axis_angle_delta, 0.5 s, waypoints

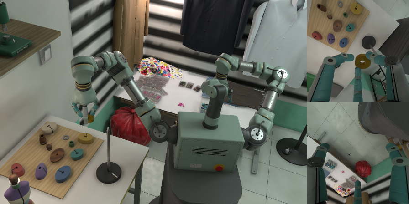R 380 -95 169, 0 0 -100, 0 100 0, 142, tips 0 -82 147, 71 41 147, -71 41 147. L -22 534 330, 0 1 -100, 67 -74 0, 37, tips 0 30 146, 16 -10 144, -26 -15 146. Base. Camera -988 294 1191, 79 -3 -62, 3 -100 8

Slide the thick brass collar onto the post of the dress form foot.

right position: 0.0 0.0 0.0; rotation: 0.70 -0.70 -0.12 0.1
left position: -2.3 -8.1 1.4; rotation: -0.06 0.00 1.00 10.3; gripper: 2.2; thumb: 0.0 -0.6 -0.2; index: 0.0 0.0 0.0; middle: 0.6 0.8 -0.3
base: 0.0 0.0 0.0
